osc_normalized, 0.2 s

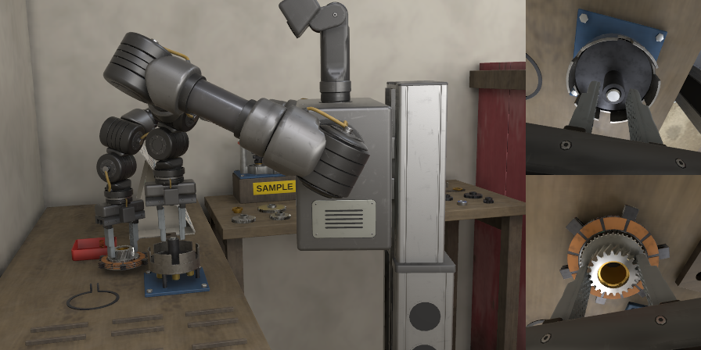R 569 -138 868, 0 0 -100, -70 -72 0, 51. L 418 -31 934, 0 0 -100, -96 -27 0, 31. Base. Camera 113 1276 1293, 7 -98 -17, -100 -7 -3

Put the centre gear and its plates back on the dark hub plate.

[-0.037, 0.002, 0.178, 0.000, 0.000, 0.000, 0.24, 0.021, 0.071, 0.088, 0.000, 0.000, 0.000, 0.43, 0.000, 0.000, 0.000]
